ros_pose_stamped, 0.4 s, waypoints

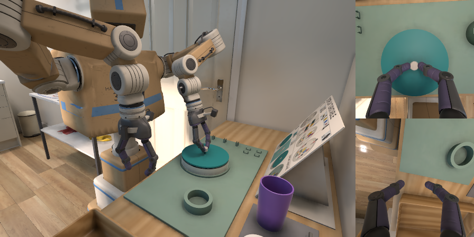R 355 -219 122, -1 3 -100, 98 21 0, 45, tips 0 -31 146, 0 30 146. L 394 75 79, 32 2 -95, 5 -100 0, 14, tips 0 14 145, 0 -16 146. Base. Camera 705 -500 410, -58 75 -32, 79 61 1
right_pose: {position: {x: 0.3550, y: -0.2188, z: 0.1222}, orientation: {x: -0.627, y: -0.779, z: -0.009, w: 0.013}}
right_gripper: {position: 0.0445}
right_thumb: {thumb_x: 0.0000, thumb_y: -0.0308, thumb_z: 0.1464}
right_index: {index_x: 0.0000, index_y: 0.0303, index_z: 0.1463}
left_pose: {position: {x: 0.3940, y: 0.0750, z: 0.0791}, orientation: {x: -0.986, y: -0.023, z: -0.164, w: 0.006}}
left_gripper: {position: 0.0141}
left_thumb: {thumb_x: 0.0000, thumb_y: 0.0143, thumb_z: 0.1451}
left_index: {index_x: 0.0000, index_y: -0.0164, index_z: 0.1455}
base: {forward: 0.0000, left: 0.0000, turn_left: 0.000}

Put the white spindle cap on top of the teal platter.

right_index: {index_x: 0.0000, index_y: 0.0305, index_z: 0.1463}
left_pose: {position: {x: 0.3940, y: 0.0753, z: 0.0720}, orientation: {x: -0.986, y: -0.023, z: -0.164, w: 0.006}}
left_gripper: {position: 0.0000}
left_thumb: {thumb_x: 0.0000, thumb_y: 0.0016, thumb_z: 0.1391}
left_index: {index_x: 0.0000, index_y: 0.0039, index_z: 0.1365}
base: {forward: 0.0000, left: -0.0002, turn_left: 0.000}
